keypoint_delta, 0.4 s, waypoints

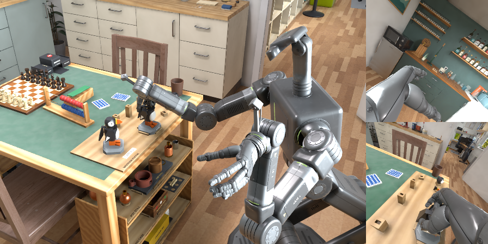R -183 879 1526, -30 94 17, 44 -2 90, 20, tips 15 22 124, 15 71 125, 7 44 70, -10 41 61, -21 40 56. L 65 567 689, -95 22 -22, -19 13 97, 96, tips 15 12 123, 21 -106 124, 4 -106 125, -13 -107 122, -28 -104 102. Base. Camera 1295, 1 53 85, 100 -1 0

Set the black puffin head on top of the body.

R508464504494499489504501507t500491500i500509500m500500504r500500503l500500503 L500500500500500500500500500 B500500500
